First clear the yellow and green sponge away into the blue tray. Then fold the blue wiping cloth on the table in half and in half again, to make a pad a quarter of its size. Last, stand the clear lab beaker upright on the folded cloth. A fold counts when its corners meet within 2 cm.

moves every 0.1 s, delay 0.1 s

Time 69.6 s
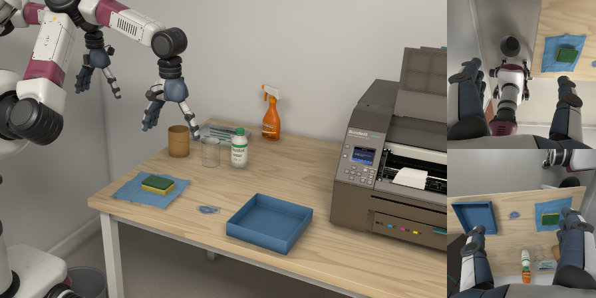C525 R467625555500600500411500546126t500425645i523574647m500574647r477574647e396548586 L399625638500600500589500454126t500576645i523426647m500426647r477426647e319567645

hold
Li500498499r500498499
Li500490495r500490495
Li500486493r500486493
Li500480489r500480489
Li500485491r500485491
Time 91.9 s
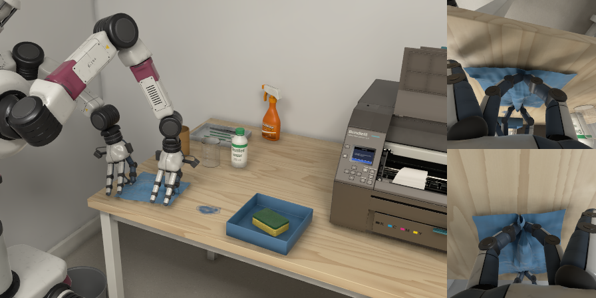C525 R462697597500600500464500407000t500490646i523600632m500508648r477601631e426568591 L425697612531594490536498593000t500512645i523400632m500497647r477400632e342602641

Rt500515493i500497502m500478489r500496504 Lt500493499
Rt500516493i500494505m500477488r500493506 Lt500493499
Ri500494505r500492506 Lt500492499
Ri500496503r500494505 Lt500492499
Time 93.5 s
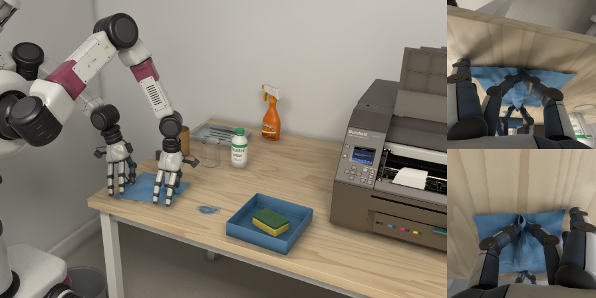C525 R462697597500600500464500407000t500491646i523584643m500507648r477582643e426568591 L425697612531594490536498593000t500508646i523413641m500497648r477411640e341604642

Ri500496502 Li500504502e488540510
Ri500496502 Li500504502e488541507
Lt500486493i500502501m500521488e490536503
L500502500500500501500t500495496i500496497m500509493r500495496
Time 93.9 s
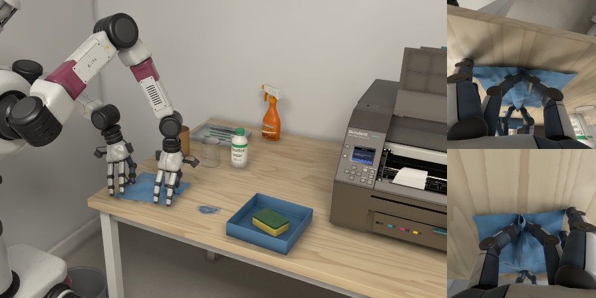C525 R462697597500600500464500407000t500491646i523579645m500507648r477578645e426568591 L425697612531595489536499593000t500508646i523416643m500497648r477413641e336619646

L500499500501500502500t500510499i500490494m500490498r500489492
R499501500 L500495500501500504500t500516499i500483488m500479499
R497499500 L498491501502500505500t500515500i500487491r500490492
R494498502 L495489503503500507500t500513500i500490492r500494495
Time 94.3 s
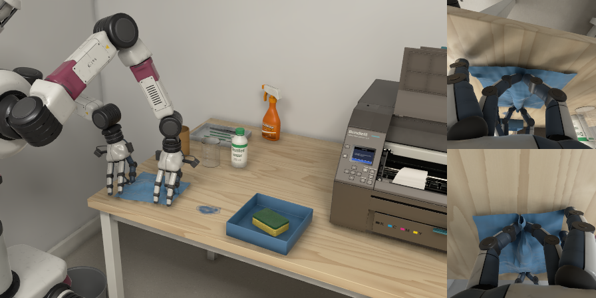C525 R462697597500600500464500407000t500491646i523578645m500507648r477577645e426568591 L424696612528596490536500593006t500514645i523408637m500490646r477404635e336623646

R492498504 L490489504503500509500
R490499505 L486490506503500510500r500496496
R489501505 L484491507504500510500
R489501505 L485491507504500510500
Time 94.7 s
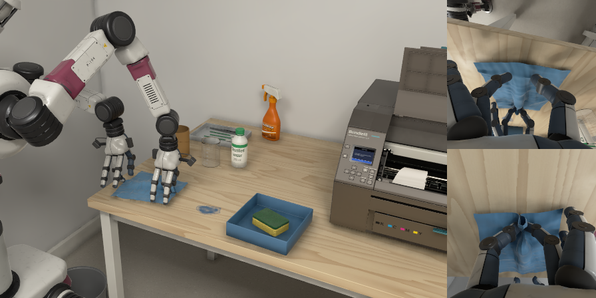C525 R459696599500600500464500407000t500491646i523578645m500507648r477577645e424567592 L420691614516598493536500593032t500526645i523398630m500476647r477399631e338618645

R489500504 L487492505503500509500r500496497
R489500505 L492492503502500507500
R489501505 L496492502502500506500r500497497
R489501504 L498494501502500504500
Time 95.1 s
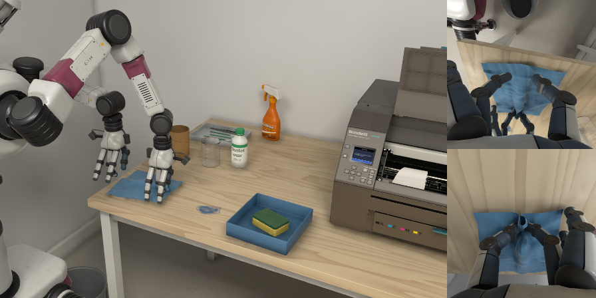C525 R454696601500600500464500407000t500491646i523578645m500507648r477577645e421566593 L414687616503600498536501593033t500527645i523398629m500475647r477398630e339614644

R491501503 L499497500501500502500
L500499500500500501500
hold
hold
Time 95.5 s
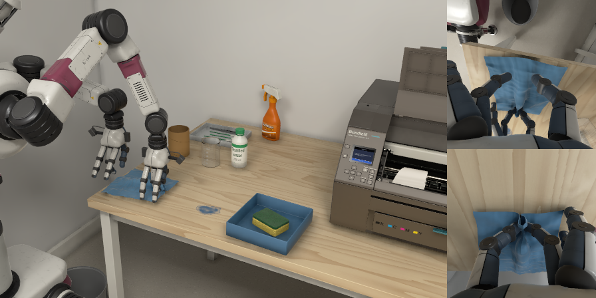C525 R451696602500600500464500407000t500491646i523578645m500507648r477577645e418565594 L414685616499600499536501593034t500527645i523398629m500475647r477397629e341612643

R500500500
hold
L500502501
L502506503501502500500
L503511505501504500500
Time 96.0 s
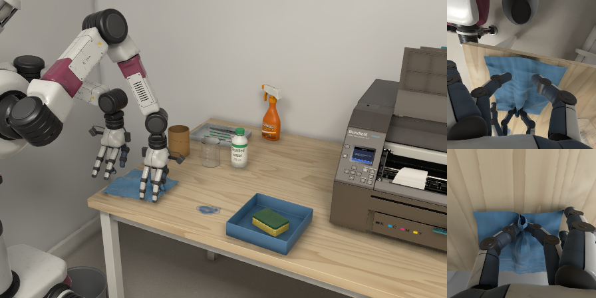C525 R451696602500600500464500407000t500491646i523578645m500507648r477577645e418565594 L414686616499600499536501593034t500527645i523398629m500475647r477397629e341612643

L503518505501505499500
L503522505500505499500
L502520503
L501514501
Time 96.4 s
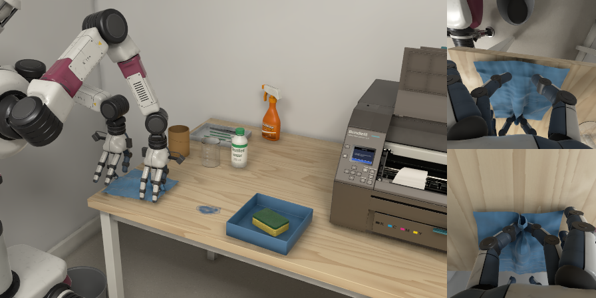C525 R451696602500600500464500407000t500491646i523578645m500507648r477577645e418565594 L415692618500600500542500591034t500527645i523398629m500475647r477397629e341616642

L500507499
L500502500
hold
hold
hold
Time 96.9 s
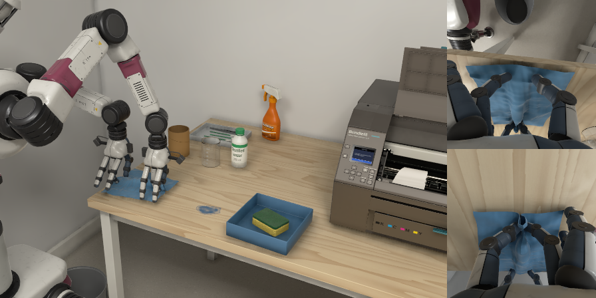C525 R451696602500600500464500407000t500491646i523578645m500507648r477577645e418565594 L415696619500600500543500590034t500527645i523398629m500475647r477397629e342618641

L500502500
L500503500
L500504500
L500504500
L500504500e499507500
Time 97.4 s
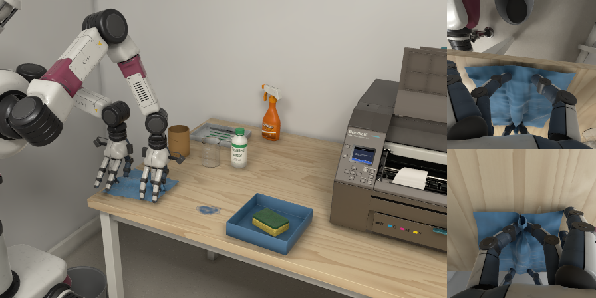C525 R451696602500600500464500407000t500491646i523578645m500507648r477577645e418565594 L415697619500600500543500590033t500527645i523398629m500476647r477397629e342619641

L500505500m500499500
hold
Lt500500501
Lm500501500
Lt500496500i500503502m500506499r500503503
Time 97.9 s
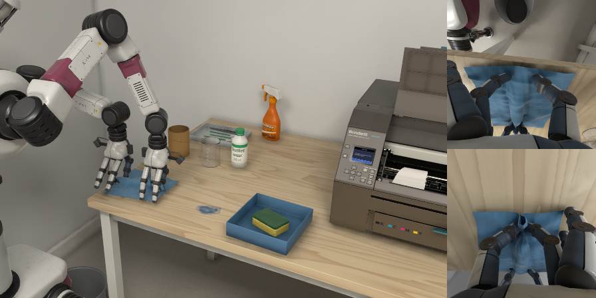C525 R451696602500600500464500407000t500491646i523578645m500507648r477577645e418566594 L415697619500600500543500590034t500527644i523398629m500475646r477397629e341620641

L500504499500500500500t500494499i500506505m500511498r500506505
Li500506505m500509498
L499503499500500500500i500506505m500504499r500506505
Li500506505m500500501r500506505
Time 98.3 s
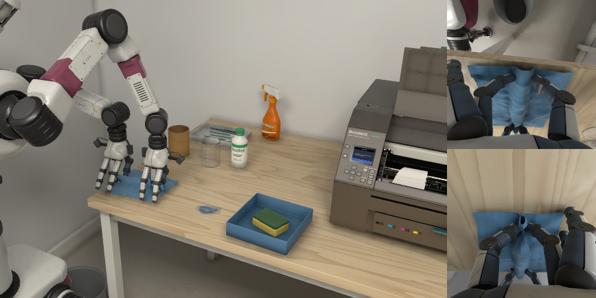C525 R451696602500600500464500407000t500491646i523578645m500507648r477577645e418566594 L416697619501600501543499590021t500523644i523403634m500484644r477402633e341620641

Lt500499501i500506505m500498502r500506505
Lt500500501i500503502m500497501r500503502
Li500497498r500497498
Li500494495m500498501r500495496
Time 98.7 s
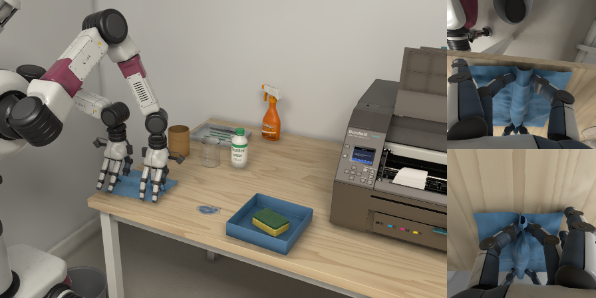C525 R451696602500600500464500407000t500491646i523578645m500507648r477577645e418566594 L415697619501600501543498590021t500522644i523409639m500483645r477408638e341620641

Li500492493m500498501r500493494
Li500493494r500494495
Lr500495495
Li500494495r500494495
L499503499500500500500i500494495m500498501
hold
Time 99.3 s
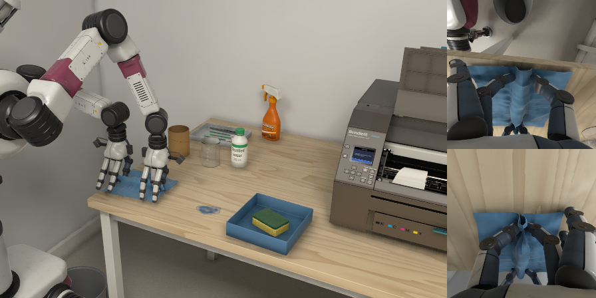C525 R451696602500600500464500407000t500491646i523578645m500507648r477577645e418566594 L415697619501600501543499590021t500522644i523405635m500482645r477404635e341620641

Li500495496
L500504500r500497497
hold
Lt500501501
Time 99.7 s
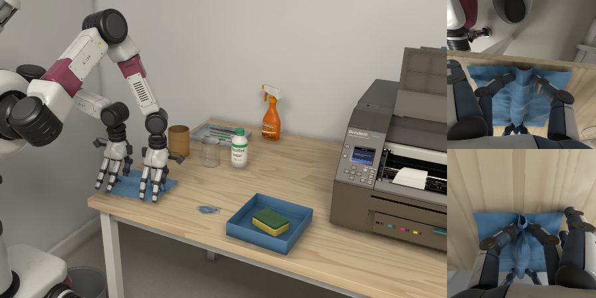C525 R451696602500600500464500407000t500491646i523578645m500507648r477577645e418566594 L415697619501600502543498590022t500522644i523400632m500482645r477401633e341620641

Li500499499
hold
hold
L500504500501500500500
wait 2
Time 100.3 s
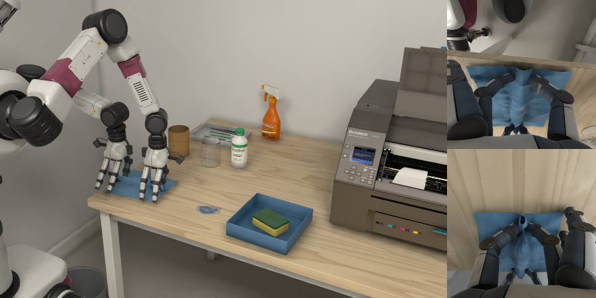C525 R451696602500600500464500407000t500491646i523578645m500507648r477577645e418566594 L415697619501600503543497590022t500522644i523400632m500482645r477402634e341620641

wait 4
Lt500497500m500503500
Lt500493498i500501501m500509497r500498499
Lt500488496i500504503m500516494r500502501
L499503499t500488496i500507505m500515494r500505503
Lt500491497i500507505m500511496r500506505
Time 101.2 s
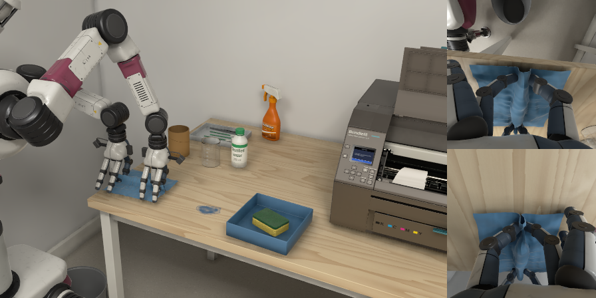C525 R451696602500600500464500407000t500491646i523578645m500507648r477577645e418566594 L416698619501600503543497590009t500517643i523402633m500490643r477402634e342620641

Lt500493499i500507505m500506499r500507504
Li500507504m500506499r500507504
Lt500493498i500507504m500507498r500507504
L500502500t500492498i500507504m500509497r500507504
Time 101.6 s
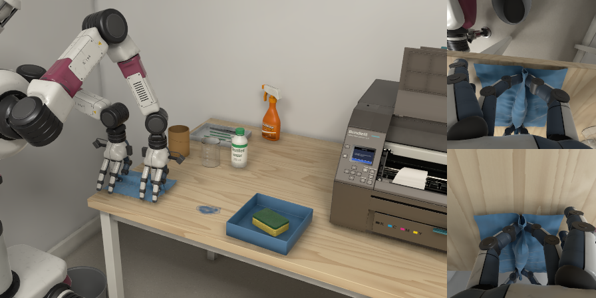C525 R451696602500600500464500407000t500491646i523578645m500507648r477577645e418565594 L415698619501600503543497590000t500512642i523410639m500495642r477411639e341620641

R500498500 L499500499t500492497i500507504r500507504
R500494499499500500500 L498496496499500500500i500507503r500507504
R499488497498500501500 L498488493498499501500t500491497i500505502m500510496r500506503
R498481496498499501500 L497480490497498501500i500504501
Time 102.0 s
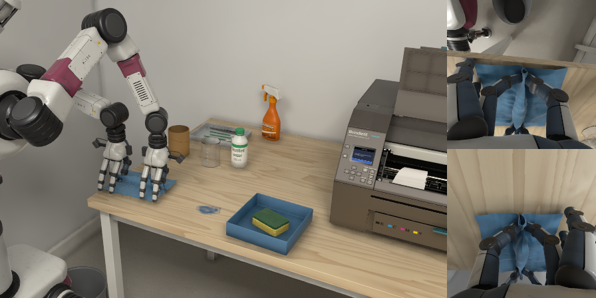C525 R451695601500600499464499407000t500491646i523578645m500507648r477577645e417565594 L415697618501600502543497590000t500512643i523419644m500495643r477419643e341619641

R498477493497499501500 L495476486496497502500
R497476489496499502500 L494476485496497502500t500490496m500511495
R495479486496499502500 L494477482496497502500
R494481483497499502500 L493479481496497502500
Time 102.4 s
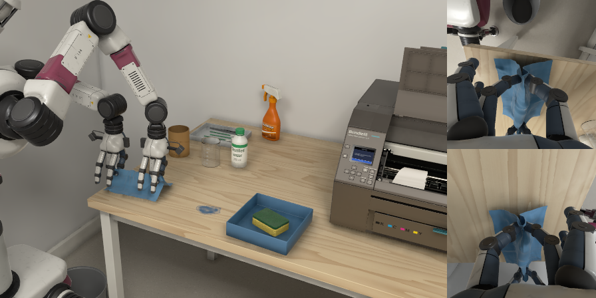C525 R450686598498600495465495406000t500491646i523578645m500508648r477577645e410560593 L413688612499600497540503592000t500512644i523423645m500495643r477422645e341615642

R493483481497499502500 L492481479496497502500
R492485480496498501500e490488493 L491483478496497502500
R492486480496498501500 L492483477496497502500
R492486479496499502500 L491484477496498502500
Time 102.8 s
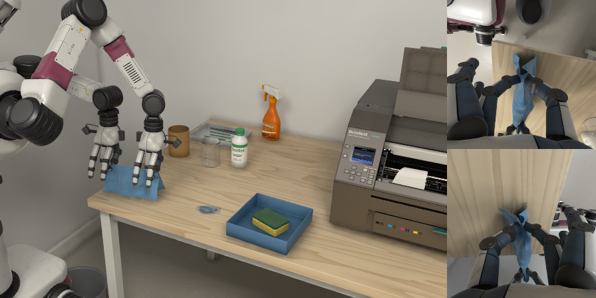C525 R447678590497600491467490406000t500491646i523578645m500508648r477577645e405554590 L410679603497600492535509593000t500512644i523423645m500495643r477422645e341611642

R493488482 L492486480496498502500
R495492488498500501500 L494490486497498501500
R498496493 L497495492
L499498497
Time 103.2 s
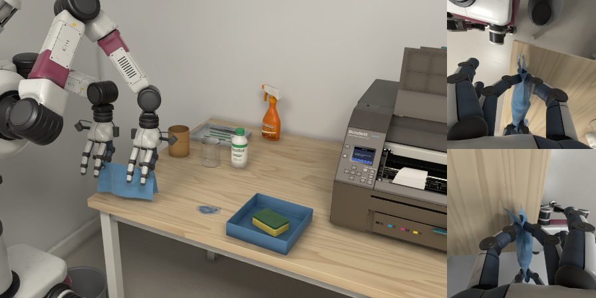C525 R445673583495599487468486406000t500491646i523578645m500508648r477577645e402550587 L407673595496599487532514594000t500512644i523423645m500495643r477422645e341609642

L500500499499500501500
hold
R500500500
hold
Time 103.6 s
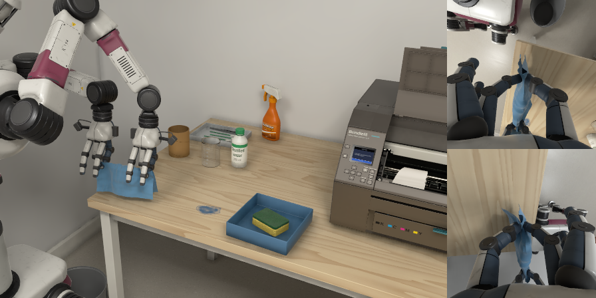C525 R444673582495599486468485406000t500491646i523578645m500508648r477577645e401550587 L407673594495599486531515594000t500512644i523423645m500495643r477422645e341609642

hold
hold
hold
hold
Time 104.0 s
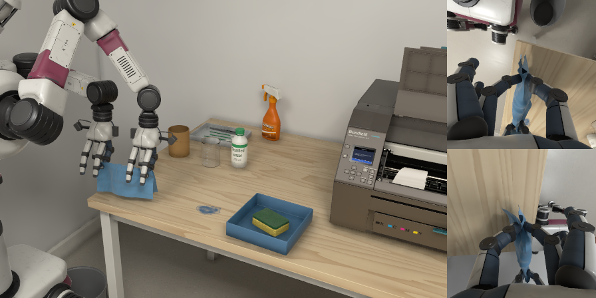C525 R444672582495599486468485406000t500491646i523578645m500508648r477577645e401550587 L407673594495599486531515594000t500512644i523423645m500495643r477422645e341609642

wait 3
R500501501 L500500501
R502504505498499500500 L502504505499500499500
R504508511497499501500 L504509511497500499500
R507514519496500502500 L507514519494500498500
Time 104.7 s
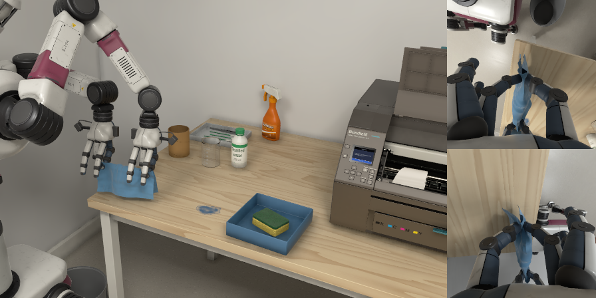C525 R445674583495599484469484406000t500491646i523578645m500508648r477577645e401551588 L408674595496599485532516594000t500512644i523423645m500495643r477422645e341610642

R510517525495500502500 L509517525493501498500
R511518528494500502500 L510517528493501498500
R510517529494500502500 L510517529492501498500
R510517528494500502500 L511517529492500497500
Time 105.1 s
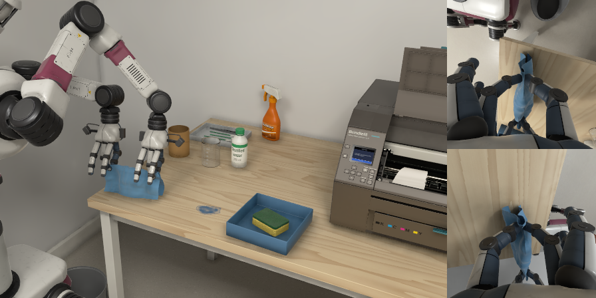C525 R448681594492597476469475408000t500491646i523578645m500508648r477577645e401562597 L411681606498597475533525591000t500512644i523423645m500495643r477422645e337616646

R511518528494500502500 L511518528492500497500
R511520527495500502500 L510520527493501498500
R510521525495500502500 L509521526493501498500
R508519522495500502500 L508519522494500498500
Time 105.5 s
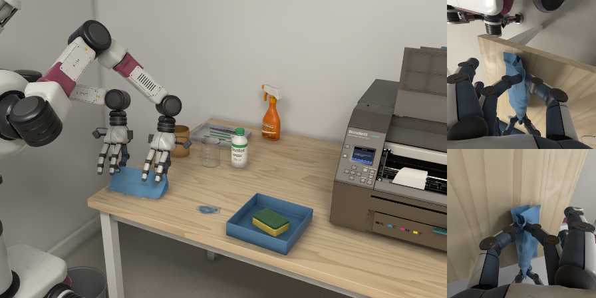C525 R452688606489594468470466411000t500491646i523578645m500508648r477577645e404577605 L415689618501593463535534587000t500511644i523423645m500495643r477422645e335624646

R507516519496500502500 L507516518495500498500
R506512515497500501500 L506512514496500498500
R505510511498500501500 L504509511497500499500
L502505507
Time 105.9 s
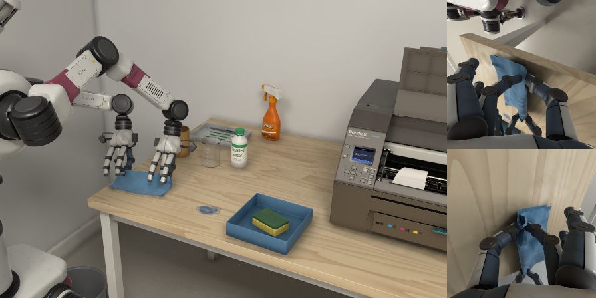C525 R455695613487591461471459413000t500491646i523578645m500508648r477577645e408589608 L418695625504590456536540584000t500511644i523423645m500495643r477422645e337630643

L501502502
hold
hold
R500501501
